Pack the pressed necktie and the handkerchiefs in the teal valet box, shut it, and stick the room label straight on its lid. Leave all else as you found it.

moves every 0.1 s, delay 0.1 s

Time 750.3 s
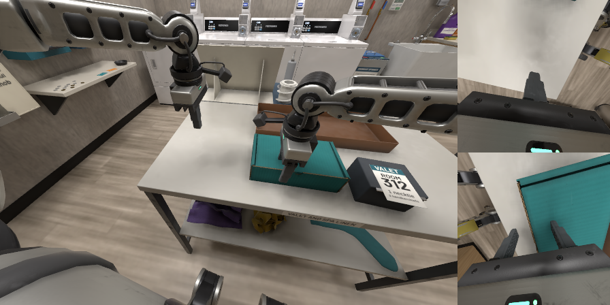C544 R537584318501600506518494598066e596521273 L477565343501600507483507402000e413503306

R503477500499501502493
R515473501497510511500
R528478502495520520493
R534482502495525524500
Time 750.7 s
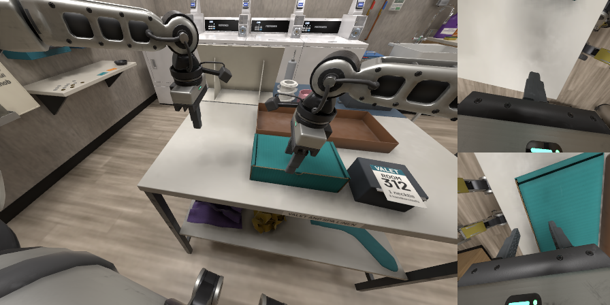C544 R542575318490599503528500596052e600519270 L477565343501600507483507402000e413503306

R534481502495526525493
R535482498495525525500
R536485494495525525493
R534488487495525525500
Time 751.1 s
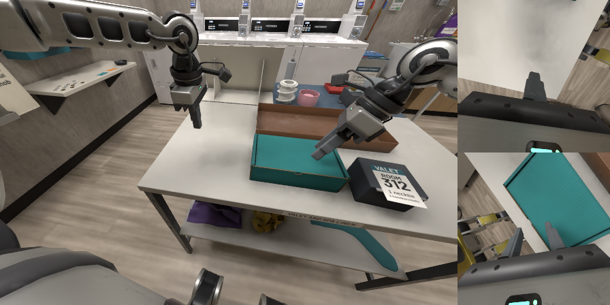C544 R557567318455589506558523578038e615525254 L477565343501600507483507402000e413503306

R532491482495525524493e524512446
R531494477495525524500
R530496474495525525495
R529497473495524525500
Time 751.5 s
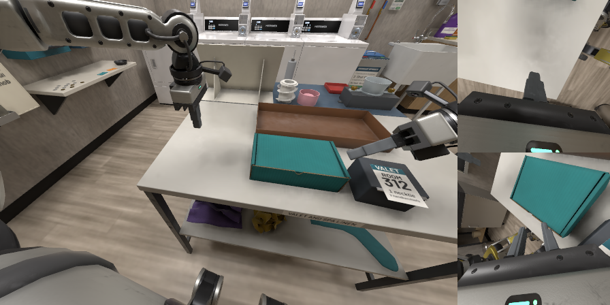C544 R571563309431568523569553550026e626531231 L477565343501600507483507402000e413503306

R529497473495524525500
R530497473495525525500
R531497473495525525500
R532498473495525524500
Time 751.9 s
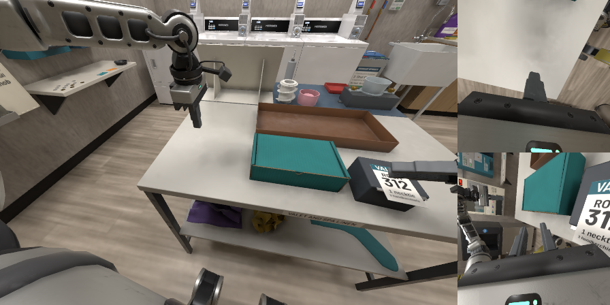C544 R584561298423542547556580520026e628534203 L477565343501600507483507402000e413503306

R532498474495524525500
R533498474495524525500
R535498473495525525500
R535498472495525525500e478493462
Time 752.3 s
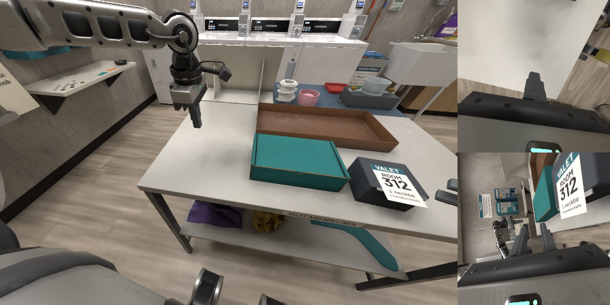C544 R599561286434520572526597497026e622529181 L477565343501600507483507402000e413503306

R533499475495523523500e478497466
R520499485497514514500
R506500495499505505500
hold
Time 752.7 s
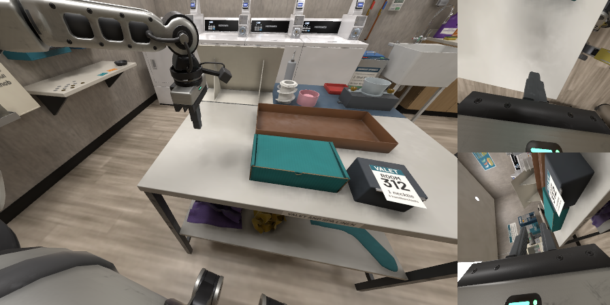C544 R610561277452509588497599488026e613528167 L477565343501600507483507402000e413503306

hold
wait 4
R499500500
hold
hold
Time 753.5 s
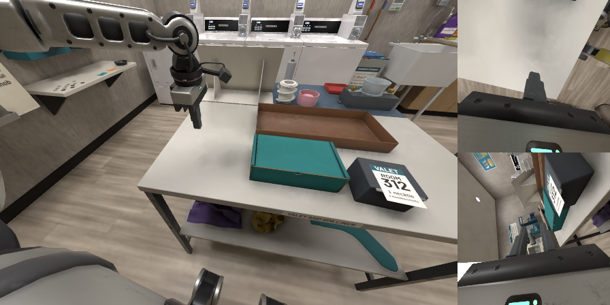C544 R610561277452509587497599488026e613528167 L477565343501600507483507402000e413503306

hold
R498518504
R496535509
R494540513 L501500500
